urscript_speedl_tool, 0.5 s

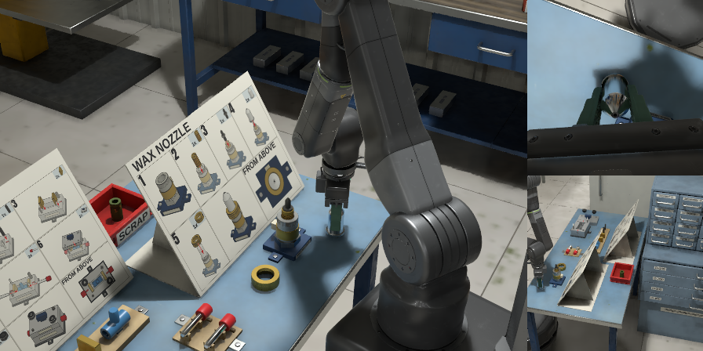R 145 1042 1294, 0 100 0, -13 0 -99, 33. Base. Camera 1083, 0 58 81, 100 1 0

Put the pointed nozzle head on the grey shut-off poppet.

speedl(in_tool([-0.078, 0.040, -0.187, 0.00, 0.00, 0.00]), a=5)
rq_move(255)
set_base([0.000, 0.000, 0.000])
